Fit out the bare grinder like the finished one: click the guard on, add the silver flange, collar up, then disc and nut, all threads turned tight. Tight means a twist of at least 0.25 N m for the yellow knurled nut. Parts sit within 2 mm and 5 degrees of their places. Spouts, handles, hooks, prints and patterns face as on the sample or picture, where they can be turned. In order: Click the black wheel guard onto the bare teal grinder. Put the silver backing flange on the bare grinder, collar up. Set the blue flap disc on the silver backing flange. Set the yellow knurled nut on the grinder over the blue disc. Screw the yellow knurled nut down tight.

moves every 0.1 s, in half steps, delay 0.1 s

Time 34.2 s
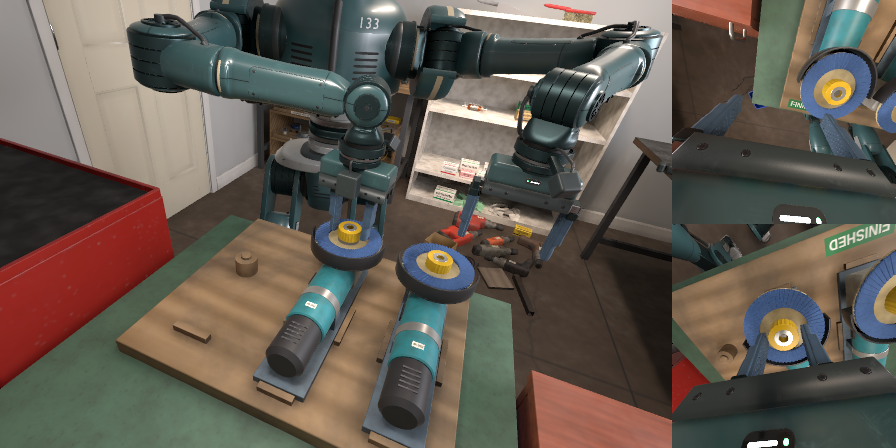C533 R515583371500600499593500463045e442524389 L572574355500600500408500540110e626510408

R502500500500374500500
R500500500500376500500
R498500500500378500500
R498500500500376500500
R500500500500376500500
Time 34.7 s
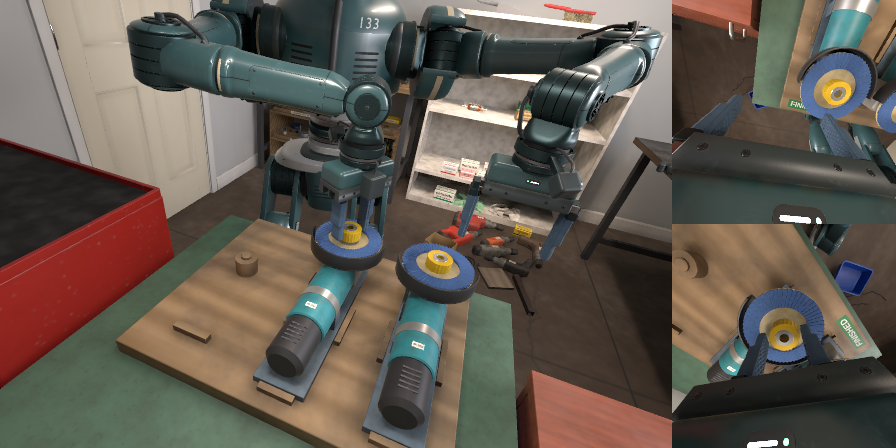C533 R515583371500600499573500568045e443524389 L572574355500600500408500540110e626510408

R500500500500376500500
R500500500500378500500
R500500500500376500500
R500500500500378500500
R500500500500378500500
